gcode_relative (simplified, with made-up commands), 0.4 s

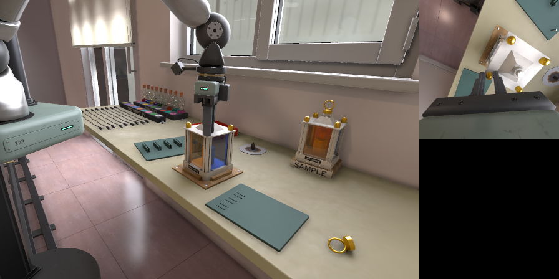R 577 127 888, 0 0 -100, -2 100 0, 19. Base. Camera 715 -400 1052, -23 91 -33, 96 26 5

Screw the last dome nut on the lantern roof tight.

G91 G1 X0.0 Y0.3 Z0.3 A-0.1 B0.0 C0.8 S0.0
